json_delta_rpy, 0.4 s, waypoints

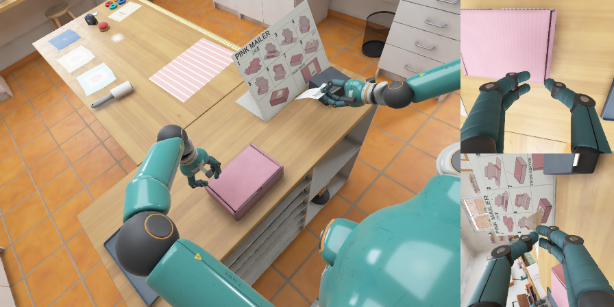R 478 -374 1020, 89 2 -46, -46 2 -89, 0, tips 0 -5 145, 12 6 146, -12 7 146. L 553 102 977, -7 -14 -99, -1 99 -14, 22, tips 0 20 146, 12 -19 147, -12 -19 147. Base. Camera 126 224 1697, 51 -26 -82, -66 -73 -18

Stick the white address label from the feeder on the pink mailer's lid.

{"right": {"position": {"x": 1.2, "y": 83.3, "z": -3.8}, "rotation": {"roll": 1.6, "pitch": 10.6, "yaw": 4.1}, "thumb": {"thumb_x": 0.0, "thumb_y": 13.0, "thumb_z": -6.7}, "index": {"index_x": 0.0, "index_y": -10.3, "index_z": -4.8}, "middle": {"middle_x": 0.0, "middle_y": -9.2, "middle_z": -4.2}}, "left": {"position": {"x": 0.0, "y": 0.2, "z": -0.4}, "thumb": {"thumb_x": 0.0, "thumb_y": 0.3, "thumb_z": 0.1}, "index": {"index_x": 0.0, "index_y": -0.6, "index_z": 0.1}, "middle": {"middle_x": 0.0, "middle_y": -0.5, "middle_z": 0.5}}}
